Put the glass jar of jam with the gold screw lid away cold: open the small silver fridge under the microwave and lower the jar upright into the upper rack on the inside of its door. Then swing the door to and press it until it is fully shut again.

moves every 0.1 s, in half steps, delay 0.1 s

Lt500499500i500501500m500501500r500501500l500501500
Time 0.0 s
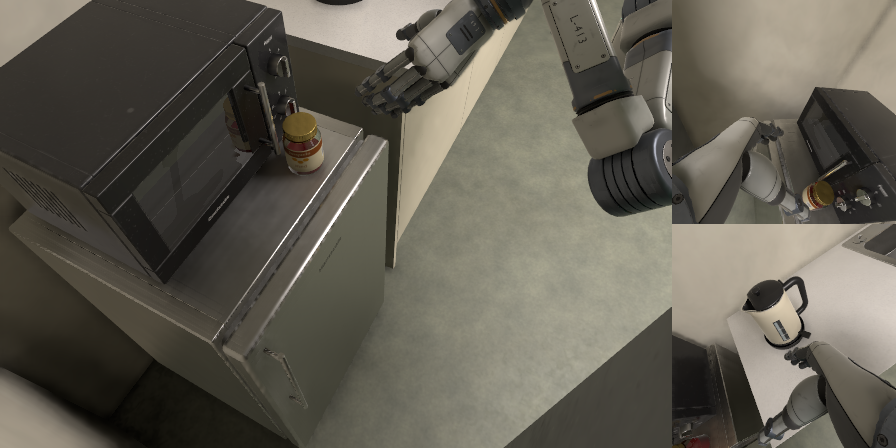C555 R535611515440562450471541587096t515488623i521606624m504606625r487607622l472604602e621606547 L506604392436564543548489587096t515512623i521394624m504394625r487393622l472396602e572606341

L496508491500498500500t500489501i500512501m500512500r500512500l500509505
L489522474497496499500i500513501l500508504
L481536456497494499500t500485501i500513501m500512500r500512500
L473548442497490499500t500487500i500512500m500512500r500512500l501510504e538540495
L471558432497488499500t500487500i500511500m500512500r500512500l500513502e543546497
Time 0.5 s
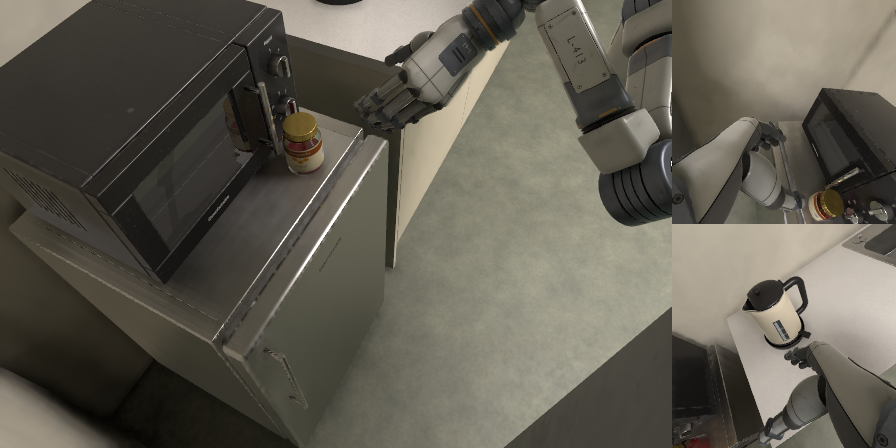C555 R535611515440562450471541587096t515488623i521606624m504606625r487607622l472604602e621606547 L502611383435565539543490590070t515496625i521411626m504409625r488409622l473408608e579612339

L469560428497488499500t500488500i500510500m500512500r500512500l500513501e540546500
L470562426495488498500t500488500i500511500m500512500r500512500l500510500
L468562427495488498500t500497500i500502500m500501500r500506500l500503499e528538506
L468564427496488500500t501484497i500509498m500504499r500506500l500503500e522534509
L468564427496488500500t500498500i500503500m500504500l500503500
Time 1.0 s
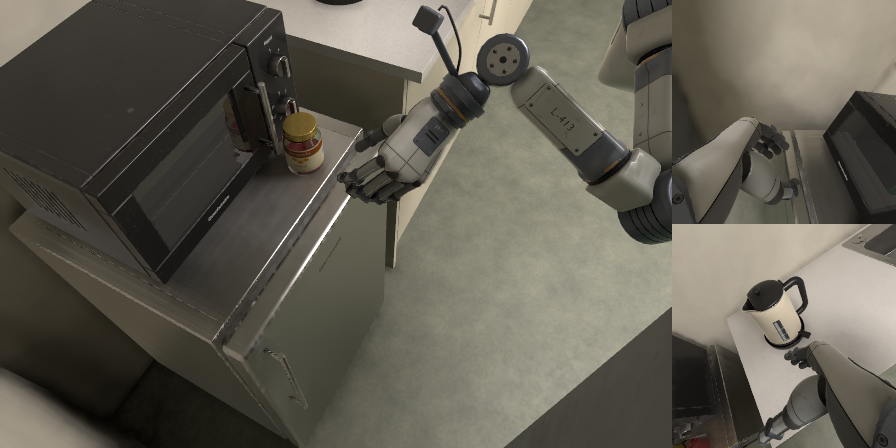C555 R534611515439562450471541587096t515488623i521606624m504606625r487607622l472604602e621606547 L493628363432567529533493594043t515481624i521424625m504421625r488424622l473422609e588623340

L467564425496488497500t500499500i500503500m500505500
L469562428496488497500t500499500i500501500m500501500l500501500
L468564427496486500500t501483496i500509498m500503499e496498500
L465562426496486500500t500501500i500499500m500501500
L465562428496488500500
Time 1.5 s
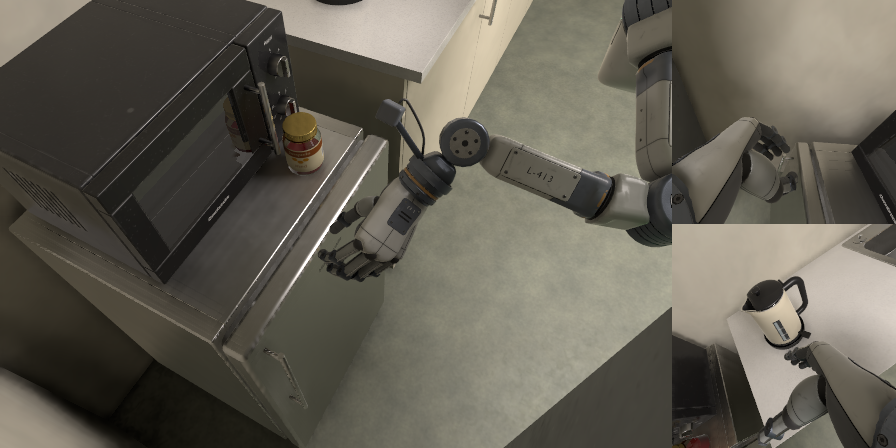C555 R535611515439562450471541587096t515488623i521606624m504606625r487607622l472604602e621606547 L483646342430569519523496597024t516469622i521432624m504427625r488426622l473424609e588624341

L464562431496488500500i500495501
L461564435497486499500e460488504
L456564442497486499500
L458558451496488500500
L465546466497490499500
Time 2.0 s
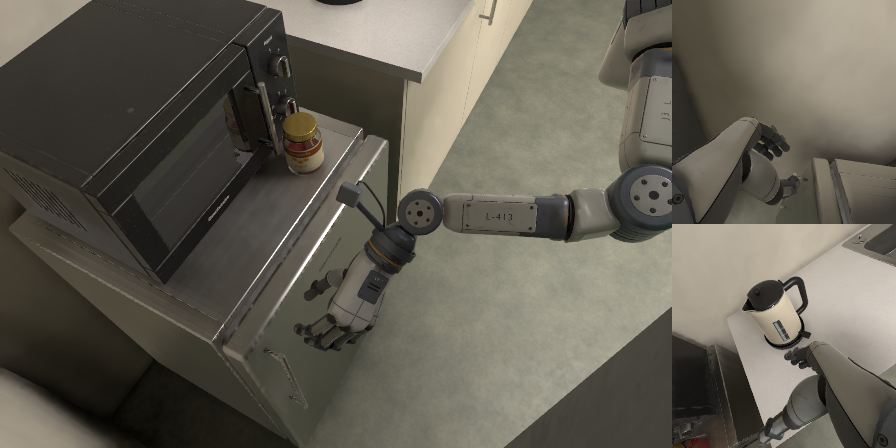C555 R534611515439562450471541587096t515488623i521606624m504606625r487607622l472604602e621606547 L473664325430571509512499599037t515479624i521427625m504427625r488426622l473424609e577622343

L478524482498494501500
L489506492
Le495492498
hold
hold
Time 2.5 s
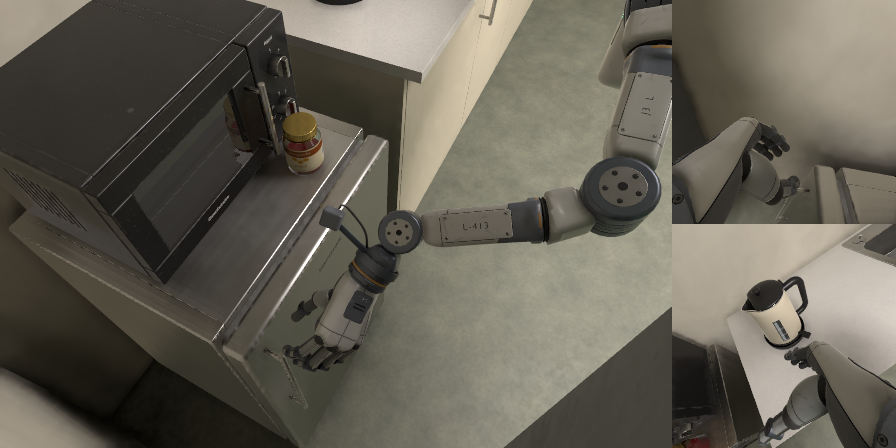C555 R535611515440562450471541587096t515488623i521606624m504606625r487607622l472604602e621606547 L470668323429570507510500600037t515479624i521427625m504427625r488426622l473424609e573621344

L500500500
R500504500 L500504500
R500516500e500514500 L500516500e498514501
R500530500e500530500 L500530500e500530500
R500544500e500542500 L500544500e498542501
R500552500e503546501 L500552500e497546504
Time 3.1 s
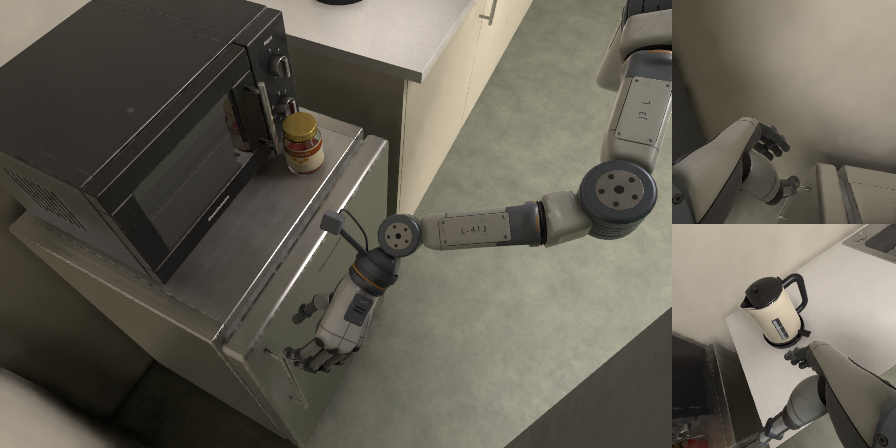C555 R535616515440562450471541587096t515488623i521606624m504606625r487607622l472604602e621612547 L470672323429570507509500600037t515479624i521427625m504427625r488426622l473424609e572627344

R500544500e503542501 L500544500e499542503
R500536500e500536500 L500536500e500538500
R500536500e500536500 L500536500e500536500
R500536500e500536500 L500536500e500536500
R500534500e500536500 L500536500e500536500
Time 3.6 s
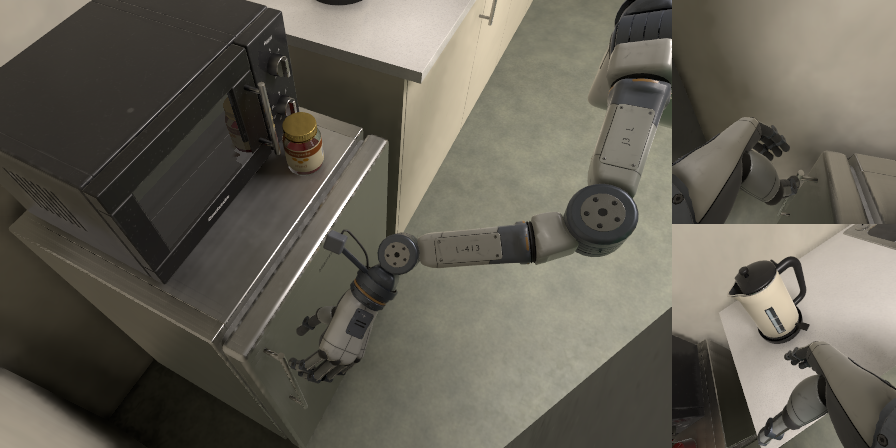C555 R534628515440562450471541587096t515488623i521606624m504606625r487607622l472604602e622623547 L470684323429570507510500600037t515479624i521427625m504427625r488426622l473424609e572638345

R500534500e500534500 L500534500e500536500
R500534500e500536500 L500534500e499534498
R500538500e500538500 L500538500e499538498
R500538500e498540501 L500538500e500540500
R500530500e497536499 L500530500e501536497
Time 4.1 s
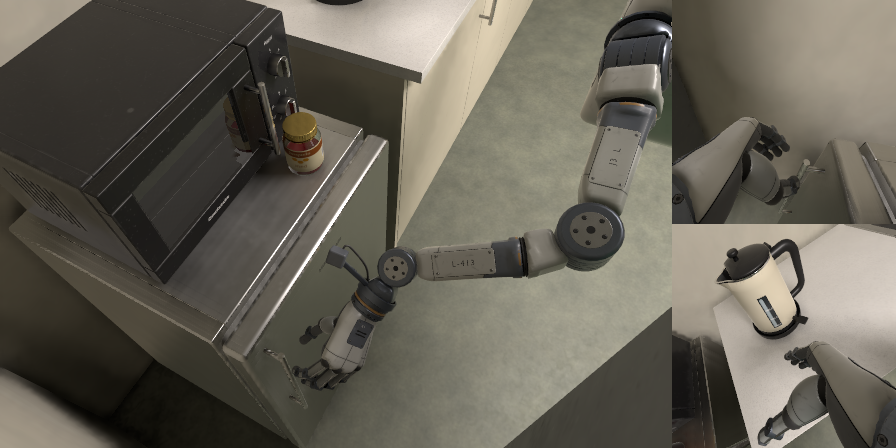C555 R534638515440562450471541587096t515488623i521606624m504606625r487607622l472604602e622633547 L470694323429570507509500600037t515479624i521427625m504427625r488426622l473424609e572648345

R500514500e497520499 L500514500e500518496
Le499508498
hold
hold
hold
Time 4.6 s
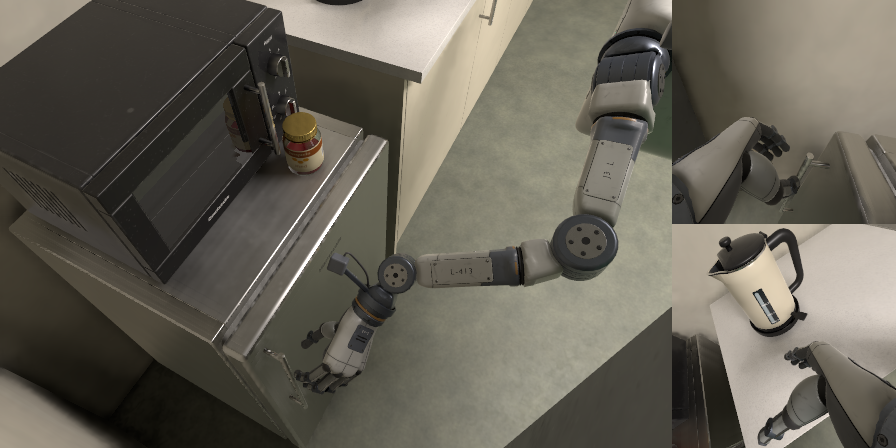C555 R534640515439562450471541587096t515488623i521606624m504606625r487607622l472604602e621636547 L470697323429570507509500600037t515479624i521427625m504427625r488426622l473424609e573651344

L498502501t500499500m500501500r500501500l500501500
L489512501t500496500i500504500m500505500r500505500l500505500
L479522502r500505500
L467532501t500496500i500504500m500505500r500505500l500505500
L462540501t500497500i500504500m500505500r500505500l500505500
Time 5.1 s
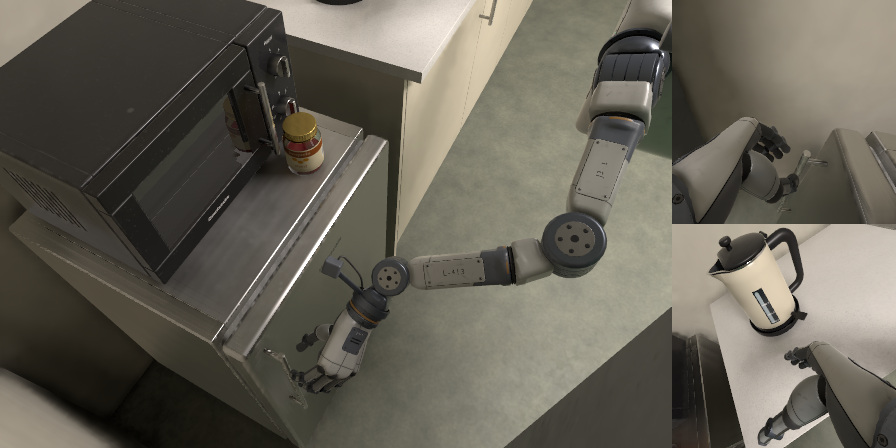C555 R535640515439562450471541587096t515488623i521606624m504606625r487607622l472604602e621636547 L465702323429570507509500600029t515475624i521431625m504432625r488431622l472429609e568653348

L463540503t500497500i500504500m500505500r500505500l500505500
L465534506t500497500i500504500m500505500r500505500l500505500
L471526505t500497500i500504500m500505500r500505500l500505500
L479518503t500497500i500504500m500505500r500505500l500505500
L489510501t500502500i500505500m500505500r500505500l500505500
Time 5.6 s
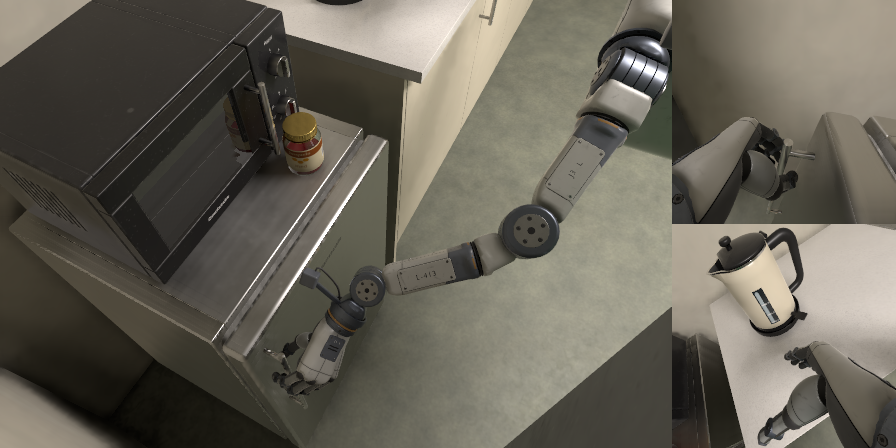C555 R535640515439562450471541587096t515488623i521606624m504606625r487607622l472604602e621636547 L457710324430571507510500600018t516471624i521437625m504440625r488439622l472437609e558661359

Li500505500m500505500r500505500l500506500
L500500500i500505500m500505500r500505500l500506500
Li500505500m500505500r500506500l500506500
Li500505500m500505500r500501499l501505500
Li500505500m500501500r500500499
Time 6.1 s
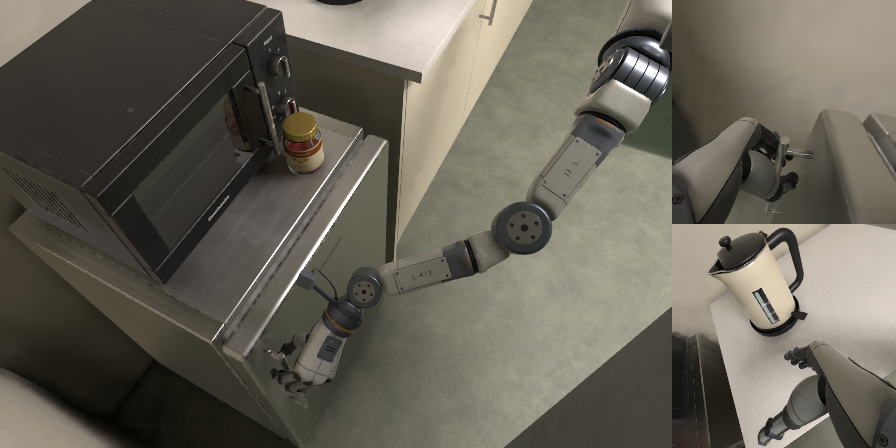C555 R535640515440562450471541587096t515488623i521606624m504606625r487607622l472604602e621636547 L457711323430571507509500600014t515474624i521444626m504446626r487444623l472446609e557661360

Li500505500
Lt500490498i500503498m500503498r500502499l500503500
Lt502478493i499509495m500507496r501503499
Lt503467487i499514492m501511495r501505498
Lt504471486i499513493m501511494r501505498
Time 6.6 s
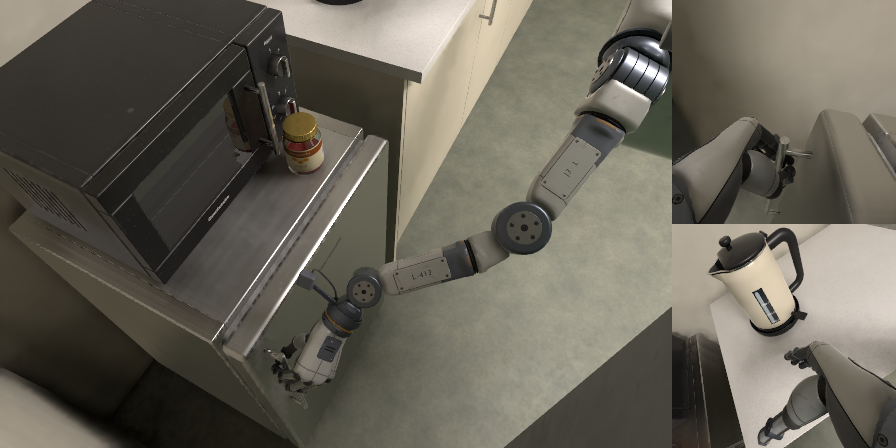C555 R534640515440562450471541587096t515488623i521606624m504606625r487607622l472604602e621636547 L456711323429571507509500600000t516459620i522451623m504448625r488444621l472450610e557661360

Lt503482492i498511495m501510495r500503499l500501500
Lt504477488i496514493m500511494r500504498
L508500498i498516492
L515500495502498499500t504475488i499518492m500512495
L525502492501496497500m501513494
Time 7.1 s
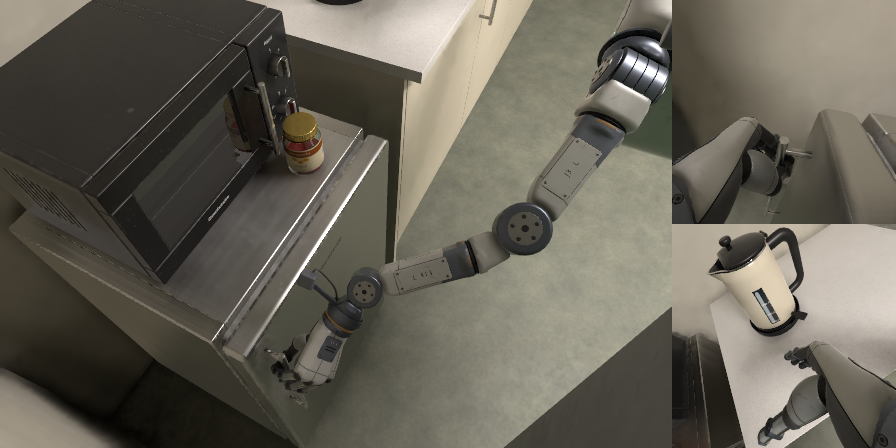C555 R534641515440562450471541587096t515488623i521606624m504606625r487607622l472604602e621636547 L457711323429570507510500600000t515457620i521451624m503448626r487444621l472451610e558661359

L536502487501494497500t505474487i498518492m502514494
L551504481501492497500t505473486i498520491m502517492
L565506474500488496500t505472485i498521490r501503499
L573506475500488496500t505471484i498522489
L565504483501492497500
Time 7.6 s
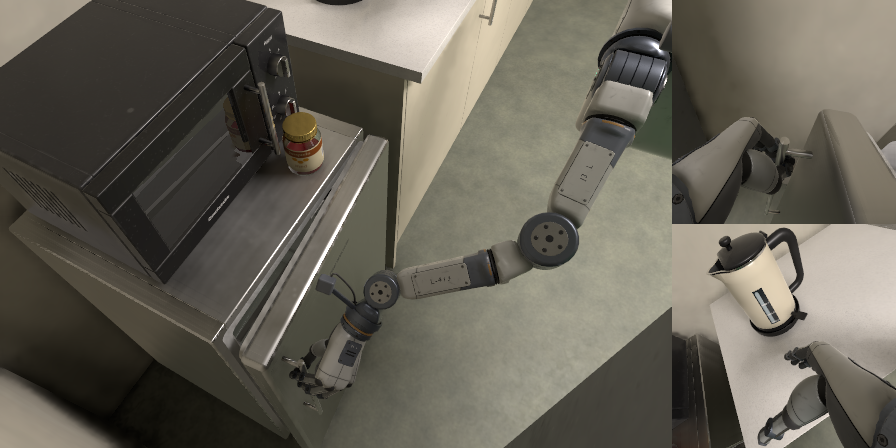C555 R535640515439562450471541587096t515488623i521606624m504606625r487607622l472604602e621636547 L469710319429571502503500600000t515458621i521452625m505451627r487446620l472451610e568659350

L569504486502490499500
L580504485502488499500
L590506487502488499500
L596506491502486499500
L602506494500484500500
